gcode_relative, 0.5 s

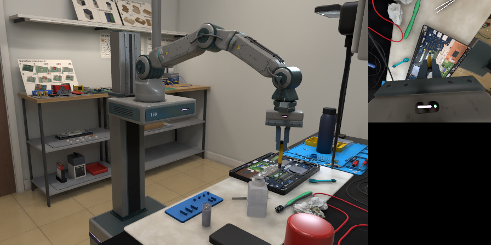R 751 3 130, 2 1 -100, -87 -48 -2, 10. Base. Camera 1150 -848 409, -69 69 -23, 70 71 2

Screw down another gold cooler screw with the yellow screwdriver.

G91 G1 X-4.8 Y1.1 Z-1.1 A0.7 B0.5 C-57.7 S0.0
